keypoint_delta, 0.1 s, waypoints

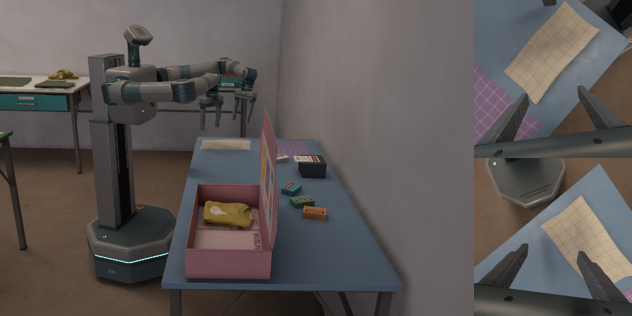R -128 621 2176, -6 100 5, 72 0 69, 91. L 38 622 2336, -17 96 -21, -76 1 65, 91. Base. Camera 752, 1 34 94, 100 -3 0

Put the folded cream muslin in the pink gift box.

R529511497486501529520500484 L464515509494495449524492497 B500501500
